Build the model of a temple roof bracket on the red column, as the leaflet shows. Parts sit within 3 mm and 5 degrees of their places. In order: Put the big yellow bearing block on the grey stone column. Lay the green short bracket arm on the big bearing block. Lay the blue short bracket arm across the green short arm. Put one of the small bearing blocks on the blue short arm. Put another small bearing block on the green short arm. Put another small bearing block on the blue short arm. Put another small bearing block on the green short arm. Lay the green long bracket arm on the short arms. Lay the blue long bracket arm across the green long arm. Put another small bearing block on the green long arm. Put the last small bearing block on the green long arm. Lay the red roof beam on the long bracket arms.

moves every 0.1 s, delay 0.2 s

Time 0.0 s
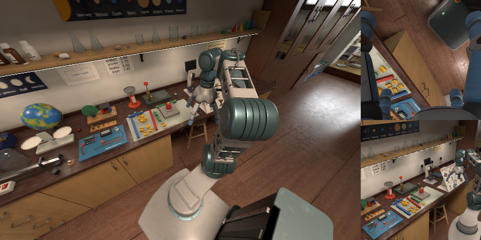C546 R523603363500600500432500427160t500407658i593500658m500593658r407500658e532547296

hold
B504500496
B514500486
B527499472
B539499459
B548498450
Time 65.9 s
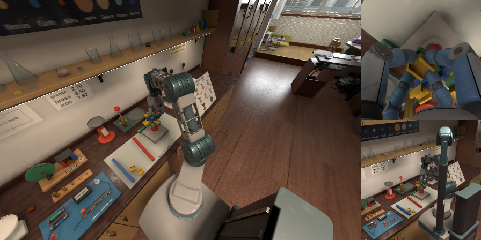C546 R454644407498600501438500421025t500479656i522500656m500523657r477500656e494558348

R500504500m499461474
Rm498461474
Rm498461474
Rm498461474
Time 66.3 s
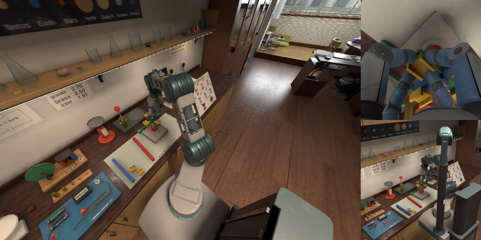C546 R455646406498600501438500421025t500479656i522500656m500523657r477500656e493558349

Ri464500475m498461473r538500474
Rt500519490i472500483m499469482r530500482
Rt500507497i490500495m499489495r511500495
Rt500499500i501500500m500501500r499500500
R499499499t500497500i503500500m500503500r497500500
hold
R499499499
R500496500r499500500
R500488500
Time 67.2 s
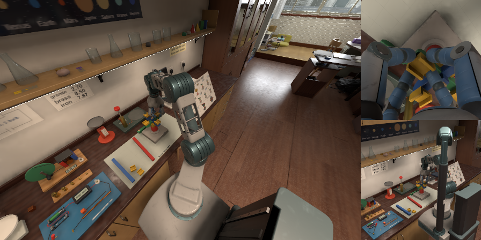C546 R454646406498600501438500421032t500475657i525500656m500526657r474500657e493558348

R499480501t500499500m500501500r501500500
R497475506t500498500i502500500r499500500
R494476515t500504501i496500501m500495500r504500501
R490495528t500504501i498500501m500496500r503500501
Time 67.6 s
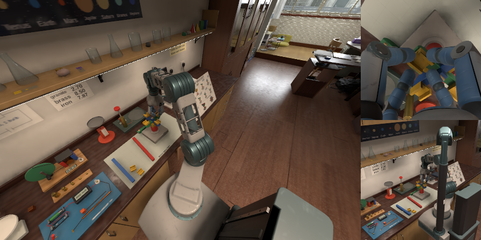C546 R454639407498600501438500421033t500475657i525500656m500526657r474500657e493557348

R485516538499500499500t500506497i490500496m500489496r510500496
R484530541t500504500i496500500m500496500r504500500
R485537537t500503501i497500501m500497501r503500501
R488542531501501500500
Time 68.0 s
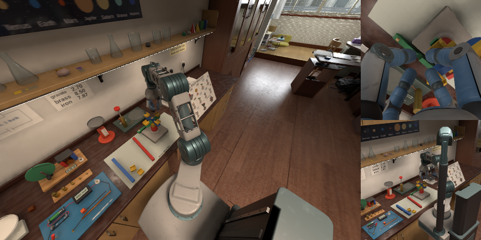C546 R449640419499600500438499421021t500480656i520500655m500519656r480500656e484566360

R490546525501501499500t500503500i497500501m500497501r503500501
R494546517t500508496i489500495m500489495r512500494
R497543509t500517491i475500486m500475486r525500486
R499535503t500503499i495500498m500495498r506500498e499518507
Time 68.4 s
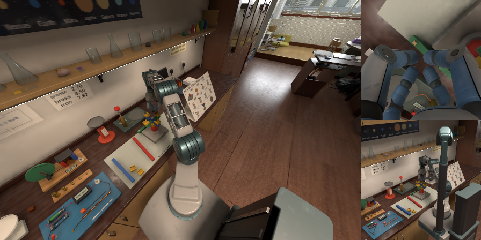C546 R445658432500600499438499422015t500483657i517500657m500517657r482500658e477579370

R500525501t500501500i497500499m500497499r503500499e501512504
R501513500t500497501i502500501m500502501r498500501
Rt500496503i505500503m500504503r495500503
R499501500t500497502
